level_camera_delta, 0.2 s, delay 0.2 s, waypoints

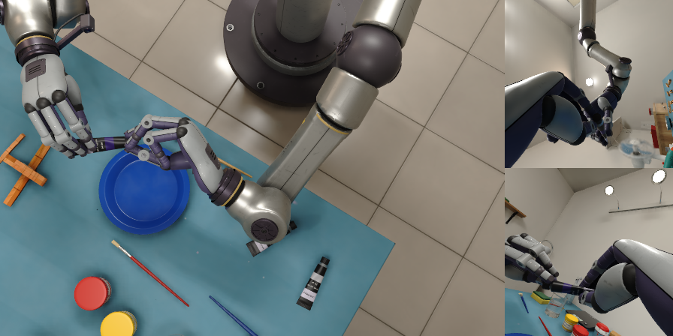R -261 746 166, 40 50 -77, 9 -86 -51, 3, tips 14 37 137, 23 55 137, 6 58 138, -12 58 133. L -191 758 169, -100 3 3, -1 54 -84, 0, tips 15 -44 135, 23 -63 137, 6 -52 132, -11 -28 73. Camera 1683, 0 99 17, 100 0 0

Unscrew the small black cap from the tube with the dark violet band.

R499499500500500499497t503527490i498483492m500498499r501492497 L500501501501500500500t504488496i499510496m500503498r500500500
